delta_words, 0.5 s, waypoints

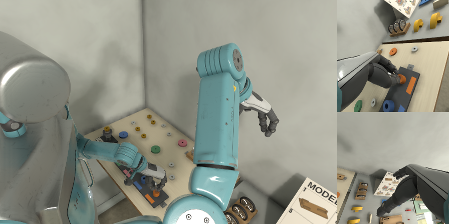R 201 375 440, 0 100 0, 98 0 22, 96, tips 15 -12 123, 21 106 124, 4 106 125. L -27 813 594, 0 100 0, -98 0 -19, 8, tips 16 -35 124, 24 -57 125, 7 -59 126. Base. Camera 1670, 2 59 81, 100 -3 0

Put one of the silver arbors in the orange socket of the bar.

L down 8 close 8t501490497i499504499m500507497 B500500500
